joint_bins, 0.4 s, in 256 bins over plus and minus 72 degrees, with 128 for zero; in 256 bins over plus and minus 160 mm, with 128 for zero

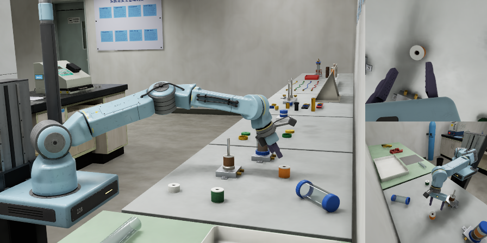R joints 131 -73 113 55 60 69 124, 745 347 95, 40 24 -89, 50 -86 -1, 62. Torso joints 528. Camera 967 -1145 498, -35 92 -18, 93 36 -3

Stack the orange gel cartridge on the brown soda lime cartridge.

128 125 128 127 130 125 130 218 128
